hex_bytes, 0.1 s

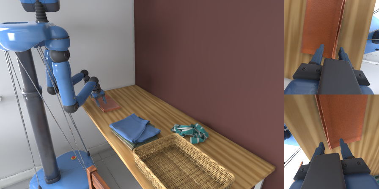R -351 738 1522, 19 97 13, 84 -23 50, 52. L -454 735 1701, 39 89 -25, -83 23 -50, 51. Base. Camera 805, 0 39 92, 100 0 0

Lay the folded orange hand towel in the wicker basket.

8017EF8828397EF8097237CD8108787CC8107F3747800800800
